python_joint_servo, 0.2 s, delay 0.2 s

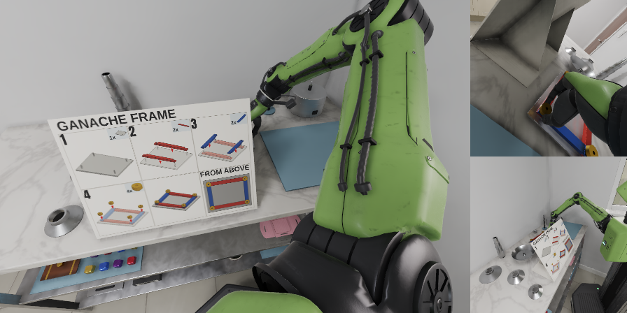R joints -45 127 83 52 71, 479 -391 39, 0 0 -100, 34 94 0, 12, tips 11 27 124, 18 64 125, 7 45 69, -10 41 62. Torso joints 599. Base. Head -38 48. Camera 112 -49 492, 53 -41 -74, -62 -79 0
arm.servo_j([-0.786, 2.209, 1.448, 0.902, 1.231])
arm.gripper.move(0.012)
arm.move_thumb(0.011, 0.027, 0.124)
arm.move_index(0.018, 0.064, 0.125)
arm.move_middle(0.007, 0.045, 0.069)
arm.move_ring(-0.010, 0.041, 0.062)
torso.move(0.599)
base.move(0.000, 0.000, 0.000)
head.move(-0.663, 0.839)

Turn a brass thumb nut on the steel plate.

arm.servo_j([-0.787, 2.210, 1.448, 0.902, 1.231])
arm.gripper.move(0.000)
arm.move_thumb(0.009, 0.045, 0.121)
arm.move_index(0.023, 0.047, 0.121)
arm.move_middle(0.007, 0.045, 0.070)
